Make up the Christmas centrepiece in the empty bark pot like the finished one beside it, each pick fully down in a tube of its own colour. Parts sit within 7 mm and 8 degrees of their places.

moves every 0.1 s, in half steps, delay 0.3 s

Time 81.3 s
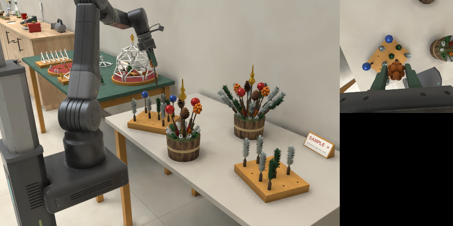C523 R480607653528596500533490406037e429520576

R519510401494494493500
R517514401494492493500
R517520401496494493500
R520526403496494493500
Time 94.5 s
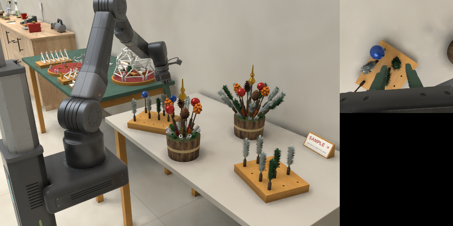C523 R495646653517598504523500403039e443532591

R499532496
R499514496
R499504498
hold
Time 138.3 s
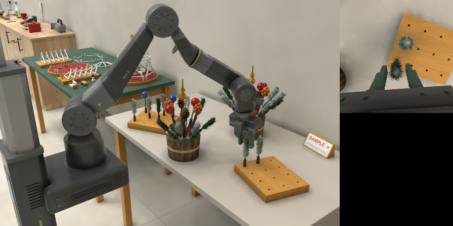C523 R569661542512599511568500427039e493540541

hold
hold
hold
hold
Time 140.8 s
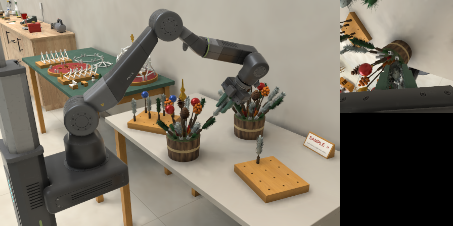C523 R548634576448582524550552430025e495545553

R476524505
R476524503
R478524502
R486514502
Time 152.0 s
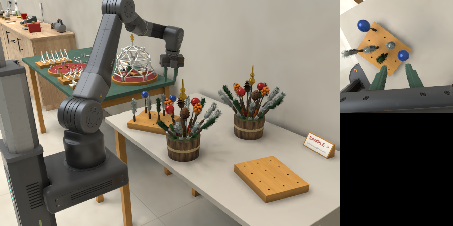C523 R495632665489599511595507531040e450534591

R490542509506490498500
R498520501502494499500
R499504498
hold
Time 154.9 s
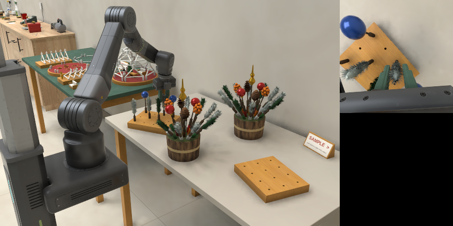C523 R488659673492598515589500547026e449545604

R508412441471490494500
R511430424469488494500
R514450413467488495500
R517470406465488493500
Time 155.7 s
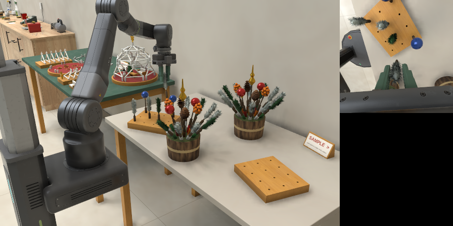C523 R492627649501597477581513556025e444533592

R517530401476490495500
R514532427482494497500
R508528456489496499500
R502516479
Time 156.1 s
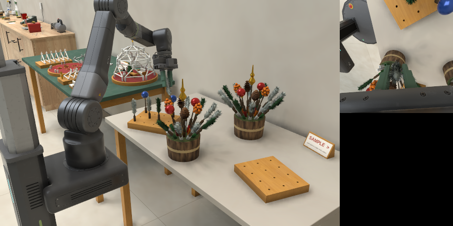C523 R495628629507590457578522559025e444530588

R500504492
hold
hold
R503512489
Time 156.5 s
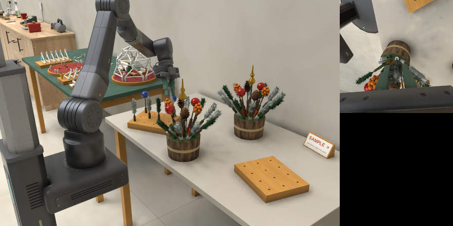C523 R497634618510586450576526560025e446531588

R506526477
R507528475
R507524475
R506524477
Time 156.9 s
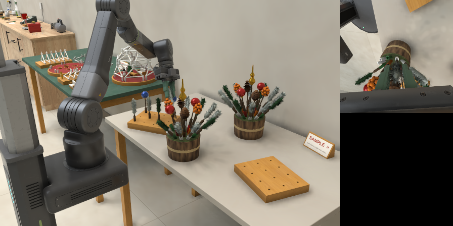C523 R498636617510586450576526560025e446531588

R506524477
R504514486
R500504494
hold
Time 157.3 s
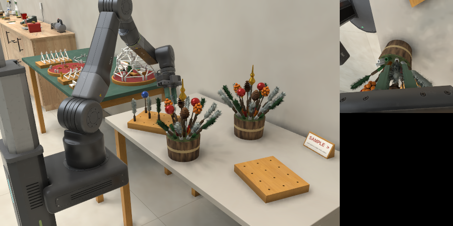C523 R500643611510586450576526560025e449532588

hold
R499502496500502500523
hold
R501502496500500500500
hold
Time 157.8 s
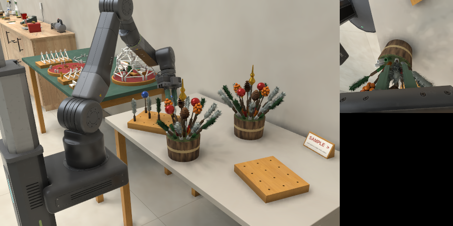C523 R500643611510586449576526559025e449532589

hold
hold
R498498499
hold
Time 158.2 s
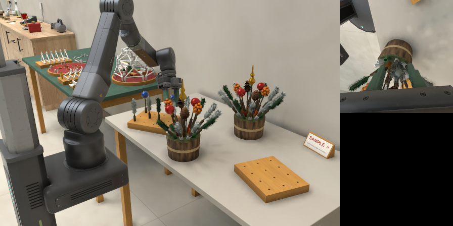C523 R500644611510586449576526559048e449532589

hold
hold
R495480512
R488460531
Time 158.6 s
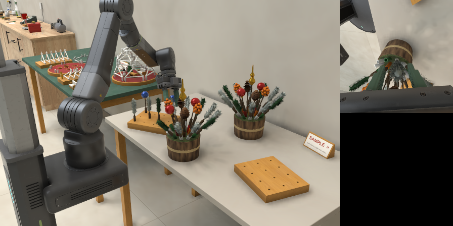C523 R500644611510586449576526559048e449532589

R480448547509496504500
R476444561517492508491
R474448570522492512500
R472460575527490513500
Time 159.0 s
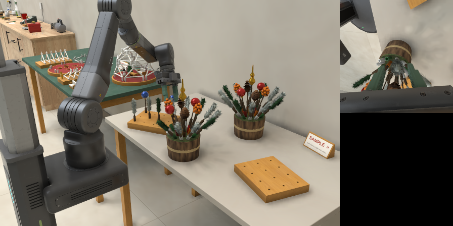C523 R497637618510587452575525561048e446530588

R470472575529488515500
R469482573529488515500
R469494573527490513500
R469504573527490515500
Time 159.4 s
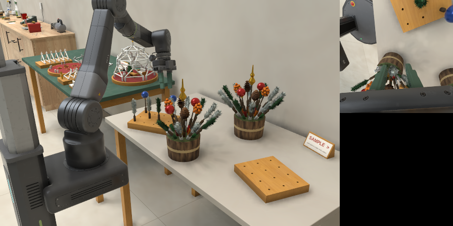C523 R492628632505594467569520569039e443528586

R470524571529490515500
R474542562529490513500
R480560545527490513500
R487570529524490512500
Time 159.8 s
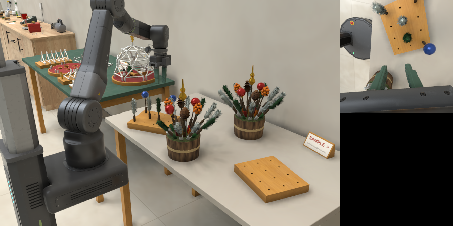C523 R485628649496599488561512578039e441529587

R493560512519494509500
R495542504512496505500
R498520499
hold
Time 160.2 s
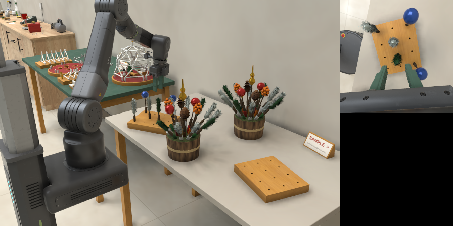C523 R481642659487599505554502584039e444532591

hold
hold
R501532498502500501500
R501564498
R501566498
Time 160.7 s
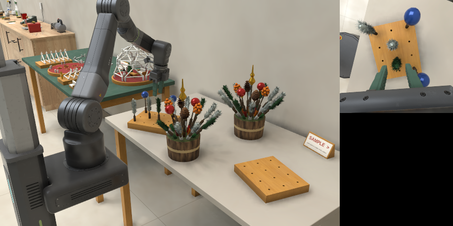C523 R481646659486599509553500585039e445534593

R499550496500500500486
R499530496
R499514498
hold
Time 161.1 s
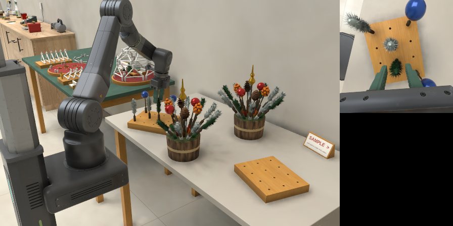C523 R481658659485598510553500585039e448539598

hold
hold
hold
hold
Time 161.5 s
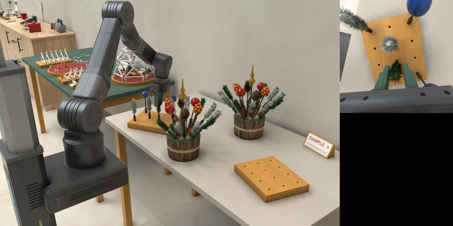C523 R481661659485598510553500585027e449540599

R499474496500500500497
R498446494
R496422485494496493500
R494414471486494487500
R490418451481492485500
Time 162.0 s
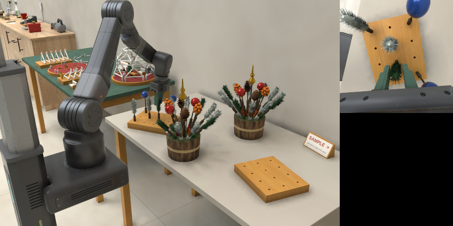C523 R481658659485598509553500585026e448539598

R489430432478490481500
R491446424477488478500
R490458422475488478500
R491468419475488478500
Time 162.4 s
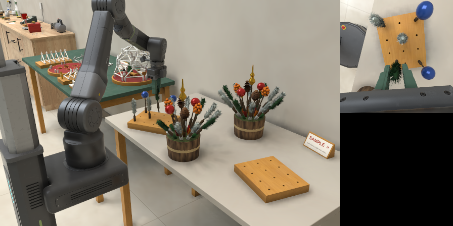C523 R480640651494600498549505587025e442530590

R493474417475488478500
R495480412475488478500
R498488407475488478500
R506500407478490481500
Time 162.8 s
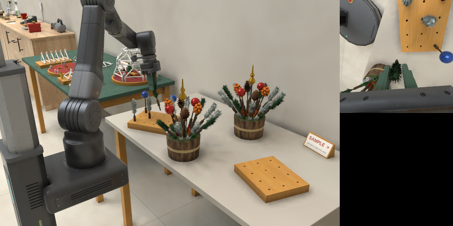C523 R478632634513597480542513590025e434523580

R512512413481492485500
R515520437487494489500
R512522463491496492500
R508516483
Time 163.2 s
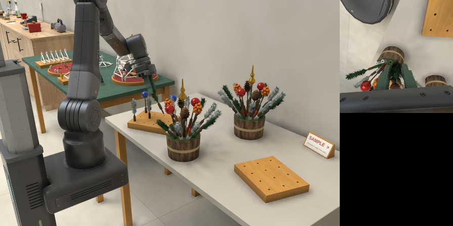C523 R479631612531588464537524590025e429518572

hold
hold
hold
hold
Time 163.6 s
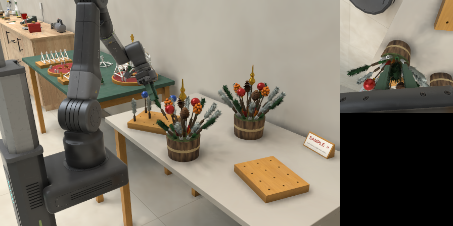C523 R481634607534586461536526590025e430519573

hold
hold
R500500500
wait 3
R509512489
R517524480
R519526480501502502500
R518524482
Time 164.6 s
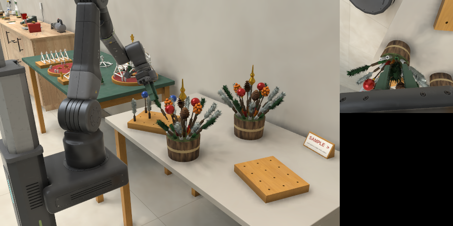C523 R481635607534586462536526590025e430519573

R516524483500500500500
R516524483
R509516489
hold
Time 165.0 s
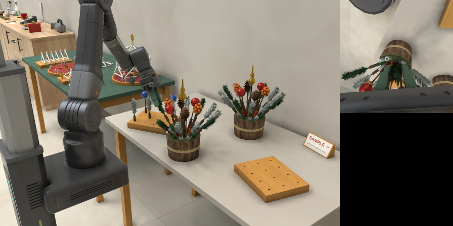C523 R486641603533586461537526589025e434521576

hold
hold
R501500498500500500523
hold
hold
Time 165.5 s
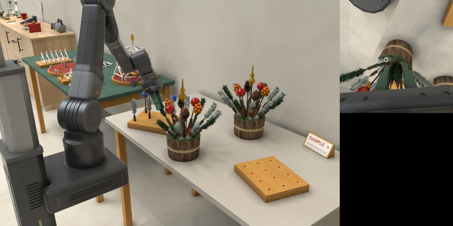C523 R487643602534586461537526589025e435522577

hold
hold
hold
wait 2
R488480508
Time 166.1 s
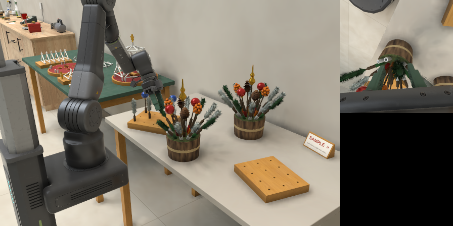C523 R487644602534586461537526589048e435522577

R475460522502500501500
R464450542506500507500
R459450560510500512491
R462464578516500518500
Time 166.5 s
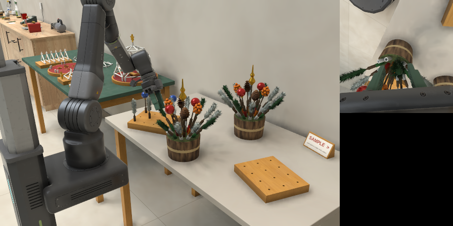C523 R486642603534586461537526589048e434521576

R470480590519500522500
R476494596521500523500
R478502598522500525500
R482508597522500527500
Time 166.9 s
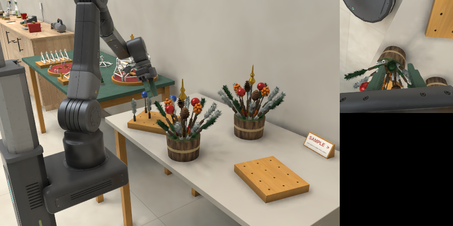C523 R478632616526591468534522591048e430519573

R484514596524500526500
R486520596524500524500
R487526593521500523500
R489538584519500522500
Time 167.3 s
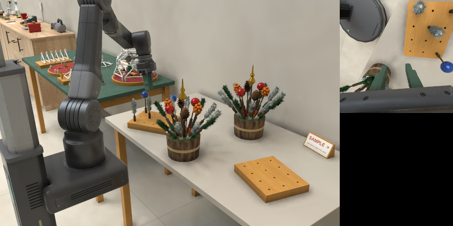C523 R472632638508598483531514594039e432523580

R491546569518500518500
R496544543514500513500
R497536518509500508500
R499520502
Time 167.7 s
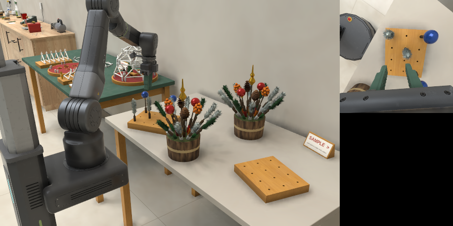C523 R469640661489599500529504596039e438532594

hold
hold
hold
hold
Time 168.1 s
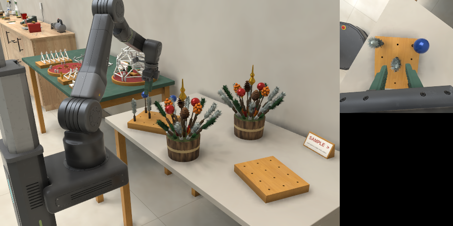C523 R469646665484599505529500596039e440535596

hold
R499498496
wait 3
R499530496
R499562496501502502500
R501566496
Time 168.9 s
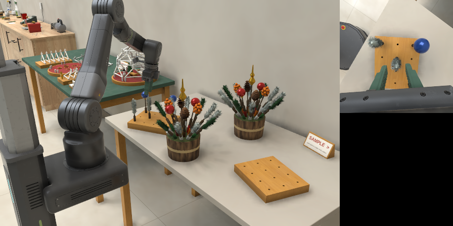C523 R469646665484599505529500596039e440535596

R501550496502500499486
R499532496
R499514498
hold
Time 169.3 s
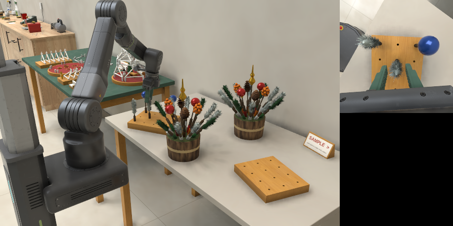C523 R469658665483598505530500595039e442539601

hold
R499498498
hold
hold
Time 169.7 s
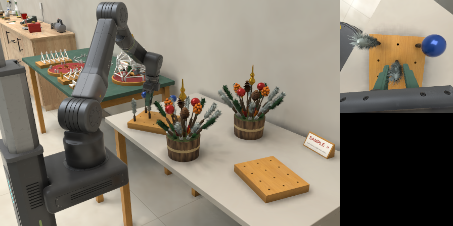C523 R469662665483598506530500596028e442541603

hold
R499472496500500500497
R498444494
R496424480498498494500
R493416460497496488500
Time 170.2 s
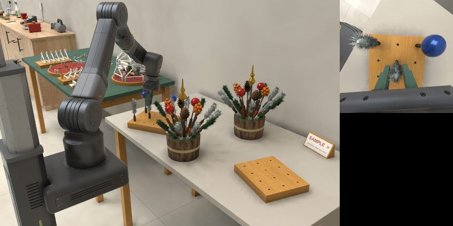C523 R468661665483598505530500596026e442540602

R487420439495494483500
R487432425493492481500
R486444417492492479500
R487452410491492477500
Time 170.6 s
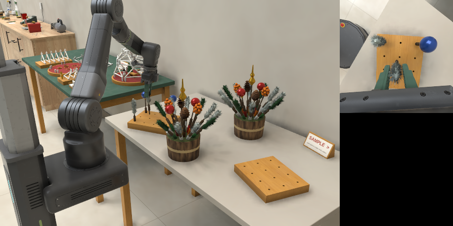C523 R468647661487599504528500596025e438532594

R487456406491490476500
R487460404491490476500
R488468401491492476500
R492474400491492476500
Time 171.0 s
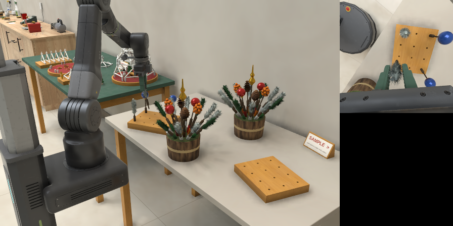C523 R465634643503600498522501597025e429521577

R498478399491490476500
R502484398491490476500
R508496398491492477500
R517508401492492479500
